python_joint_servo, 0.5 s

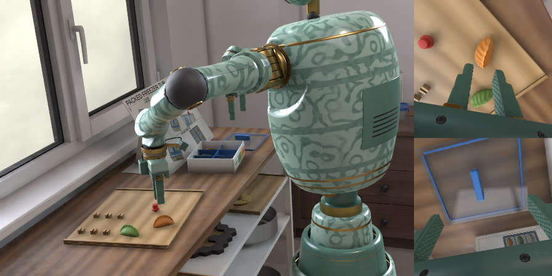R joints 84 25 -80 70 -139 108 164, 588 -166 124, 0 0 -100, -43 90 0, 110. L joints 74 109 -97 128 -124 72 -113, 253 480 93, 2 1 -100, -90 44 -1, 26. Torso joints 298. Base. Camera -992 1359 740, 72 -62 -31, -67 -74 -9
right.servo_j([1.461, 0.434, -1.388, 1.230, -2.428, 1.888, 2.871])
right.gripper.move(0.110)
left.servo_j([1.294, 1.901, -1.686, 2.236, -2.163, 1.252, -1.977])
left.gripper.move(0.026)
torso.move(0.298)
base.move(0.000, 0.000, 0.000)

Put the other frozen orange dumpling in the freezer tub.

right.servo_j([1.461, 0.434, -1.388, 1.229, -2.428, 1.888, 2.870])
left.servo_j([1.281, 1.883, -1.706, 2.218, -2.163, 1.224, -1.974])
